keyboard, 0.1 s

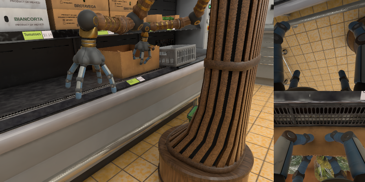R 24 290 1596, -16 97 16, -99 -15 -5, 50, tips 0 -34 179, 35 0 179, 0 35 179, -35 0 179. L -218 254 800, -8 100 0, 20 1 98, 195, tips 0 110 179, 110 0 179, 0 -110 179, -110 0 179. Camera 1052, -1 33 94, 100 3 0

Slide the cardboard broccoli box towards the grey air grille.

R> x3 thumb 0 2 0 index -2 0 0 middle 0 -3 0 ring 3 0 1
